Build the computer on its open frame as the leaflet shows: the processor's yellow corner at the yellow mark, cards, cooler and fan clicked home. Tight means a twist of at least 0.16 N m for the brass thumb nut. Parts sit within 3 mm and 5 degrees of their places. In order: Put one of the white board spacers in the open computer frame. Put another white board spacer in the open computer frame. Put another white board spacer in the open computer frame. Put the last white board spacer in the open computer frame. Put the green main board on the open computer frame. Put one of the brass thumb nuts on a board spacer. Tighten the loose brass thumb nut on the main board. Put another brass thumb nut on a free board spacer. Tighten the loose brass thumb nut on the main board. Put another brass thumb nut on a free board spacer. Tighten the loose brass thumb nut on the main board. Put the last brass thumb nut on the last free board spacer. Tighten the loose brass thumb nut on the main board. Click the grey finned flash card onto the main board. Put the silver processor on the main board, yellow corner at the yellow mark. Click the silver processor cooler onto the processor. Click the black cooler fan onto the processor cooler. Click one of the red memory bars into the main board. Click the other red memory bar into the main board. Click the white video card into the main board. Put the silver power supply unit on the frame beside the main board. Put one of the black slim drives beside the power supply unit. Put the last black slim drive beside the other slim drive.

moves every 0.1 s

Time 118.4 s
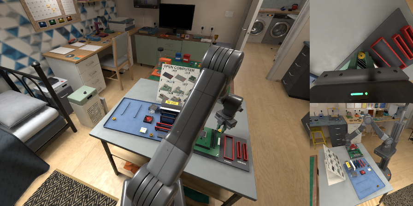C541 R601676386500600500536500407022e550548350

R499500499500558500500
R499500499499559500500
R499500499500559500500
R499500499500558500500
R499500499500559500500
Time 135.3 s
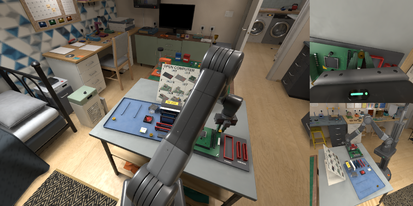C541 R601676386500600500597500478021e550548350

R499499499500534500500
R499499499500512500500
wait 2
R499499499500500500510
R499499499500500500507
hold
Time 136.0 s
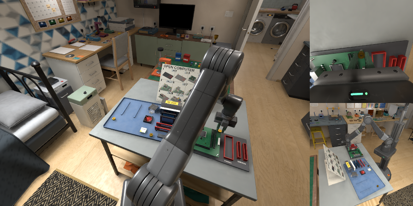C541 R601676386500600500591500458021e550548350

hold
R500499499500496500500
R500499500500475500500
R499500500500453500500
R499499499500443500500
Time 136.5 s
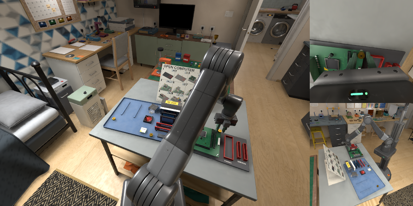C541 R601676386500600500600500494028e550549350

R499499499501442499500
R499499499501442499500
R499499499500442500500
R500499499499441500500
R500499499500441500500
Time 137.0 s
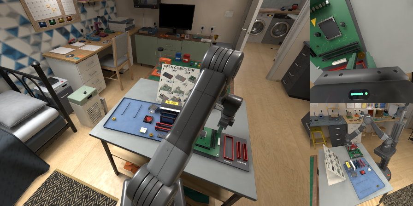C541 R601676386500600500550500586028e550548350

R499499499500442500500
R499499499500442500500
R499499499500441500500
R499499499500441500500
R499499499500442499500
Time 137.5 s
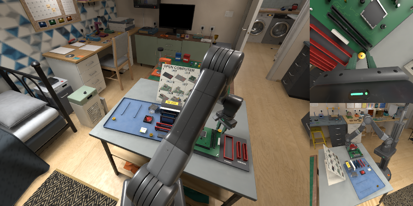C541 R601676386500600500445500584028e550548350

R499499500500442499500
R499499499500441500500
R499499499500441500500
R499499499500442500500
R499499499500442500500
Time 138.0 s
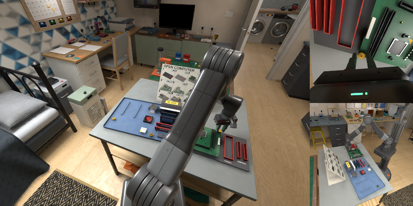C541 R601676386500600500401500488028e550548350

R499499499500442499500
R500499499500442499500
R499499500500441500500
R499499499500441500500
R499499499500442500500
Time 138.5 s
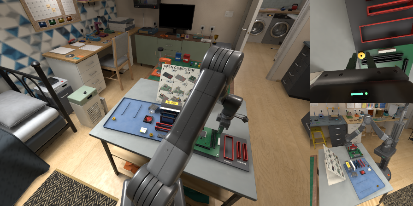C541 R601676386500600500466500406028e550549350

R499499499500442500500
R500499499500441500500
R500499499501445499500
R499499499501466500500
R499499499500488500500
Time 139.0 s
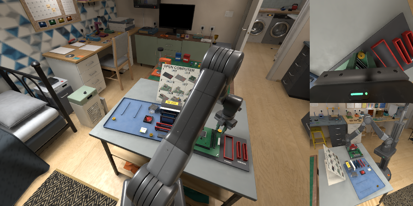C541 R601676386500600500557500418028e550548350

hold
hold
R499499499500501500472
hold
hold
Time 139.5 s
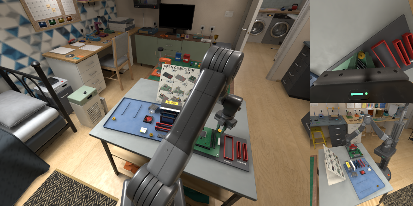C541 R601676386500600500558500419022e550549350

hold
R499499499500504500500
R499499499500524500500
R499499499500547500500
R499499499500557500500
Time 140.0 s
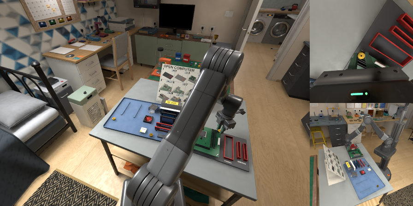C541 R601676386500600500514500401022e550549350

R499499499500558500500
R499499499500558500500
R499499499500559500500
R499499499500559500500
R499499499500558500500
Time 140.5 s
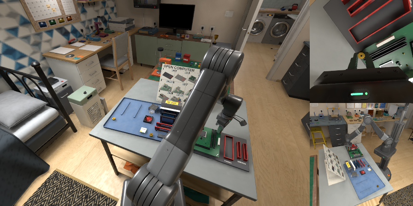C541 R601676386500600500418500443022e550549350

R499499499500558500500
R499499499500559500500
R499499499500559500500
R499499499500558500500
R499499499500558500500
